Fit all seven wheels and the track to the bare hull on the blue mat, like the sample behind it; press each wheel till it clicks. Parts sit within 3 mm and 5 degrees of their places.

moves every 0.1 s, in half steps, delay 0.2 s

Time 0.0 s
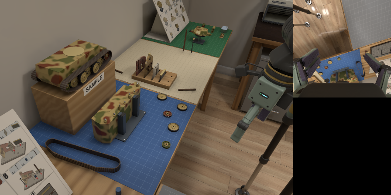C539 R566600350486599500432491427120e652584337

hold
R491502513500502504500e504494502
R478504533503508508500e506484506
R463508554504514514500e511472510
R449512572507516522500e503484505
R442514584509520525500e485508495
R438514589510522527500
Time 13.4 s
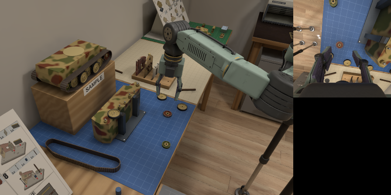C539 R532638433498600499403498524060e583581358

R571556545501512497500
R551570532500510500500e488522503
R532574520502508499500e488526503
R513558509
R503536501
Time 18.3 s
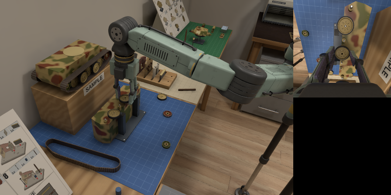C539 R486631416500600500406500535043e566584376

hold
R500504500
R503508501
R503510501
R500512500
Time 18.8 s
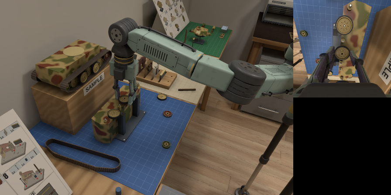C539 R487632416500600500406500535043e566585376

R500512500
R500512500
R500510500
R500516500
R500520500
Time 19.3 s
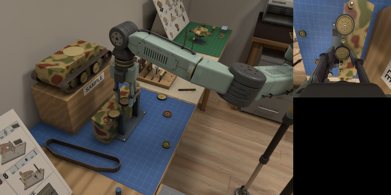C539 R487634416499600500406499535043e566586375

R500524500
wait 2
R500516500
R500510500
R500504500
R500498500
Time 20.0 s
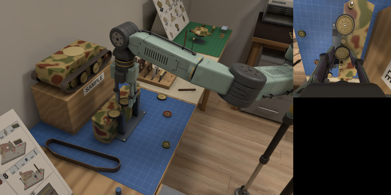C539 R487634416499600500406499535043e567586375

hold
hold
R500498500500500500513
hold
hold
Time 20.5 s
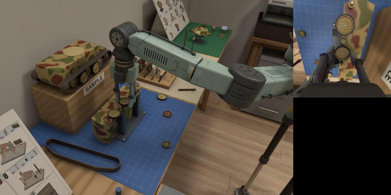C539 R487634416499600500406499535043e567586375

hold
hold
hold
R500488500e500488504
R501470502e501476509
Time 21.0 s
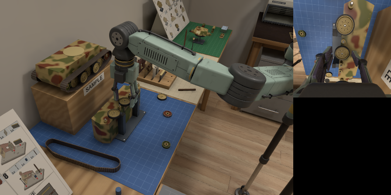C539 R487634416499600500406499535056e567586375

R513454506
R536448513500500500497
R561460518
R580488525
R587516530e538496455
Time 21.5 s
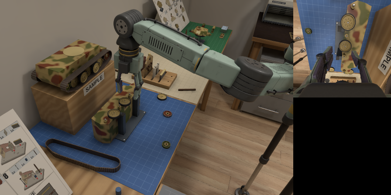C539 R494624418499600500406499535053e570580373

R587536530501500497500e536504456
R581548527e529512463
R575562526e524520466
R567572524e520524471
R560578521
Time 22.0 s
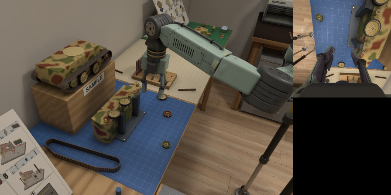C539 R516633426499600499406499535053e579581362

R553580516
R542576514
R532570510
R519556507e500524493
R507534503e499510498
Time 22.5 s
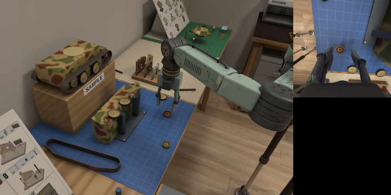C539 R529654430500600500406500535053e582590357

hold
hold
hold
hold
R500508500
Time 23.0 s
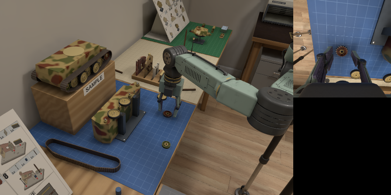C539 R530658430500600500406500535053e581592356

R500514500
R500514500
R500512500
hold
R500502500
R500500500500500500460
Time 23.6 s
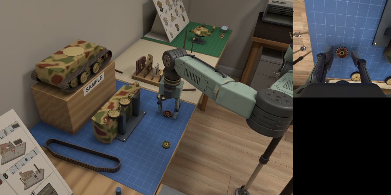C539 R530661430500600500406500535053e581593356

R500500500500500500460
R500500500500500500460
R500500500500500500460
R500500500500500500460
R500500500500500500490
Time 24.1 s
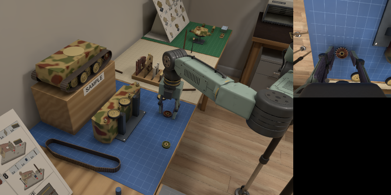C539 R530661430500600500406500535039e581593356

R500500500500500500490
R500500500500500500490
hold
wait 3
R496478500
R489454505
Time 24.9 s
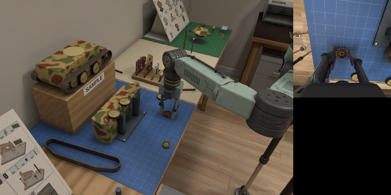C539 R530661430500600500406500535038e581593356

R474432512
R457420518e479462530
R447414521e472456541
R442414525e469458548
R435418529
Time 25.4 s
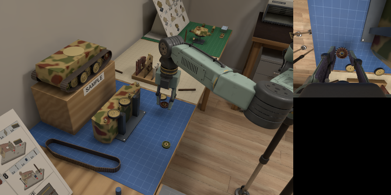C539 R523645433500600500406500535038e577585363

R429428530
R421450533
R420476534
R441506526e470502550
R465524515
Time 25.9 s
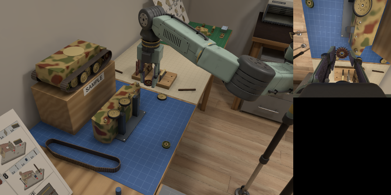C539 R504627441501600500406501535038e565580380

R484520505
R496508500501500502500
hold
hold
R500506500
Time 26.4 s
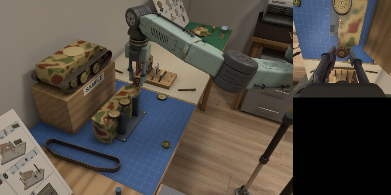C539 R497630444500600500406500535038e563581384

R500510500
R500510500
R500510500
R500512500
R500512500
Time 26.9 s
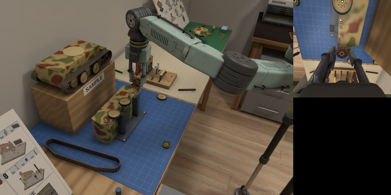C539 R497632444500600500406500535038e563582383

R500512500
R500516500
R500520500
R500524500
hold
